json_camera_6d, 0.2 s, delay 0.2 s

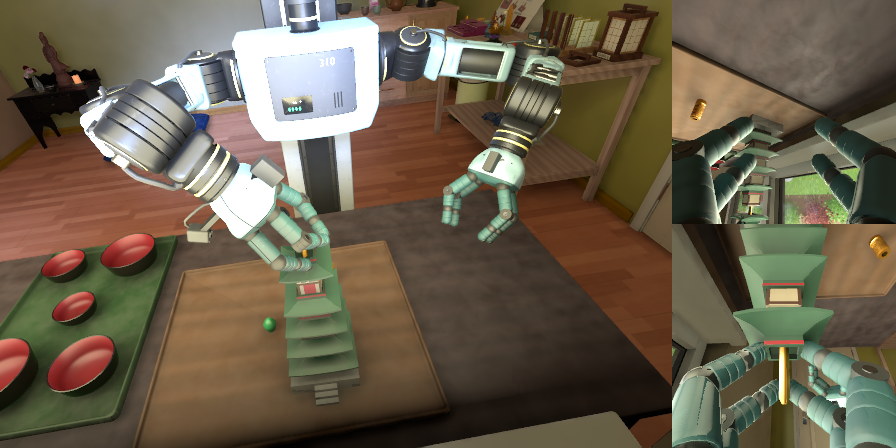R -31 25 451, 69 54 49, -9 -61 79, 24, tips 18 -20 130, 19 20 131, -19 7 126, -19 -7 127. L 230 3 610, -39 90 18, 68 41 -61, 52, tips 18 34 131, 19 -34 131, -19 -34 131, -19 34 131. Base. Camera 567, -8 -78 -62
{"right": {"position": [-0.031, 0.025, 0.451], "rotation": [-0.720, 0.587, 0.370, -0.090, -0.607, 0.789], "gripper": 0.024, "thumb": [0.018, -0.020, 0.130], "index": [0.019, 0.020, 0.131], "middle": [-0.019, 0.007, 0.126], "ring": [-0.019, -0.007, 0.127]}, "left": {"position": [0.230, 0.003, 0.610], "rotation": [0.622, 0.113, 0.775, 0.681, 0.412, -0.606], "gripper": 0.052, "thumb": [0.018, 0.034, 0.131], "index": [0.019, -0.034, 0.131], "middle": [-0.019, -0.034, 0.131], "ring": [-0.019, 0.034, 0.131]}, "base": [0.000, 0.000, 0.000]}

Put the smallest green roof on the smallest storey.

{"right": {"position": [-0.030, 0.041, 0.464], "rotation": [-0.721, 0.586, 0.369, -0.090, -0.608, 0.789], "gripper": 0.009, "thumb": [0.018, -0.009, 0.127], "index": [0.019, 0.005, 0.125], "middle": [-0.019, 0.004, 0.125], "ring": [-0.019, -0.005, 0.126]}, "left": {"position": [0.230, 0.004, 0.610], "rotation": [0.622, 0.112, 0.775, 0.681, 0.412, -0.606], "gripper": 0.051, "thumb": [0.018, 0.034, 0.131], "index": [0.019, -0.034, 0.131], "middle": [-0.019, -0.034, 0.131], "ring": [-0.019, 0.034, 0.131]}, "base": [0.000, 0.000, 0.000]}
